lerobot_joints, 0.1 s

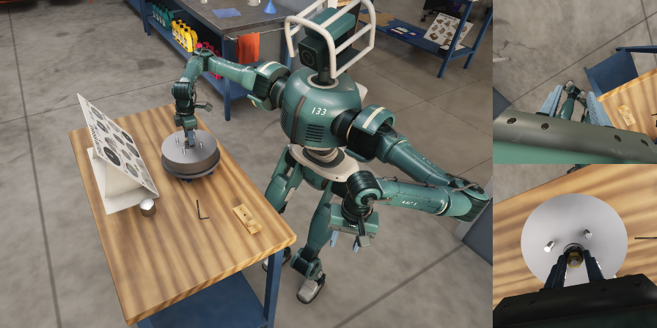R joints 110 82 -103 124 -84 94 62, 346 -349 139, 0 0 -100, 35 94 0, 33. L joints 95 75 -75 112 99 -108 69, 383 359 206, 0 -1 -100, 50 -87 0, 46. Torso joints 381. Base. Camera 934 547 947, -53 -53 -67, -71 70 1
{"right_j1.pos": 109.9, "right_j2.pos": 82.1, "right_j3.pos": -102.8, "right_j4.pos": 123.9, "right_j5.pos": -83.7, "right_j6.pos": 94.1, "right_j7.pos": 62.1, "right_grip.pos": 30, "left_j1.pos": 95.2, "left_j2.pos": 74.7, "left_j3.pos": -75.3, "left_j4.pos": 111.8, "left_j5.pos": 99.3, "left_j6.pos": -107.7, "left_j7.pos": 68.9, "left_grip.pos": 42, "t1.pos": 381.2, "forward.pos": 0.0, "left.pos": 0.0, "turn_left.pos": 0.0}

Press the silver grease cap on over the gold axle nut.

{"right_j1.pos": 114.5, "right_j2.pos": 82.2, "right_j3.pos": -107.8, "right_j4.pos": 123.8, "right_j5.pos": -83.4, "right_j6.pos": 93.4, "right_j7.pos": 32.1, "right_grip.pos": 30, "left_j1.pos": 95.1, "left_j2.pos": 74.7, "left_j3.pos": -75.4, "left_j4.pos": 111.9, "left_j5.pos": 99.2, "left_j6.pos": -107.6, "left_j7.pos": 68.9, "left_grip.pos": 42, "t1.pos": 381.9, "forward.pos": 0.0, "left.pos": 0.0, "turn_left.pos": 0.0}
